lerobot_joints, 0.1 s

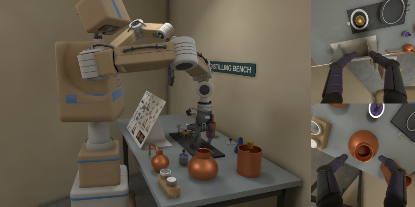R joints 100 14 -117 79 -67 13 117, 449 -186 150, 0 0 -100, 78 62 0, 78, tips 0 -48 146, 0 47 147. L joints 137 29 -126 97 -75 37 -119, 405 280 352, 0 0 -100, 0 -100 0, 26, tips 0 22 146, 0 -21 147. Torso joints 497. Base. Camera 115 -1105 525, 14 97 -21, 99 -14 -1
{"right_j1.pos": 100.4, "right_j2.pos": 14.1, "right_j3.pos": -116.9, "right_j4.pos": 78.6, "right_j5.pos": -67.1, "right_j6.pos": 13.3, "right_j7.pos": 116.8, "right_grip.pos": 62, "right_thumb_x.pos": 0.0, "right_thumb_y.pos": -47.5, "right_thumb_z.pos": 145.8, "right_index_x.pos": 0.0, "right_index_y.pos": 47.4, "right_index_z.pos": 146.7, "left_j1.pos": 137.0, "left_j2.pos": 28.8, "left_j3.pos": -125.6, "left_j4.pos": 97.5, "left_j5.pos": -74.7, "left_j6.pos": 37.0, "left_j7.pos": -118.6, "left_grip.pos": 21, "left_thumb_x.pos": 0.0, "left_thumb_y.pos": 21.9, "left_thumb_z.pos": 145.8, "left_index_x.pos": 0.0, "left_index_y.pos": -21.0, "left_index_z.pos": 146.7, "t1.pos": 496.6, "forward.pos": 0.0, "left.pos": 0.0, "turn_left.pos": 0.0}

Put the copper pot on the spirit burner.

{"right_j1.pos": 97.9, "right_j2.pos": 13.5, "right_j3.pos": -117.7, "right_j4.pos": 76.9, "right_j5.pos": -65.6, "right_j6.pos": 11.7, "right_j7.pos": 115.9, "right_grip.pos": 57, "right_thumb_x.pos": 0.0, "right_thumb_y.pos": -44.9, "right_thumb_z.pos": 145.8, "right_index_x.pos": 0.0, "right_index_y.pos": 42.5, "right_index_z.pos": 146.7, "left_j1.pos": 137.0, "left_j2.pos": 28.8, "left_j3.pos": -125.6, "left_j4.pos": 97.4, "left_j5.pos": -74.7, "left_j6.pos": 37.0, "left_j7.pos": -118.6, "left_grip.pos": 21, "left_thumb_x.pos": 0.0, "left_thumb_y.pos": 22.0, "left_thumb_z.pos": 145.8, "left_index_x.pos": 0.0, "left_index_y.pos": -20.3, "left_index_z.pos": 146.7, "t1.pos": 496.6, "forward.pos": 0.0, "left.pos": 0.0, "turn_left.pos": 0.0}
